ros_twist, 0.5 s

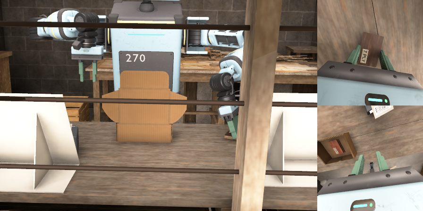R 519 -203 227, -1 -1 -100, -2 -100 1, 36. L 531 369 22, 15 32 -94, 90 -44 0, 54. Base. Camera 1903 64 491, -97 0 -26, 0 100 1

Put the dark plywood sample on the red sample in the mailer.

right_twist: {linear: {x: 0.001, y: 0.000, z: 0.000}, angular: {x: 0.00, y: 0.00, z: 0.00}}
right_gripper: {position: 0.036}
left_twist: {linear: {x: -0.003, y: -0.020, z: 0.061}, angular: {x: -0.01, y: 0.00, z: -0.06}}
left_gripper: {position: 0.043}
cmd_vel: {linear: {x: 0.000, y: 0.000}, angular: {z: 0.000}}
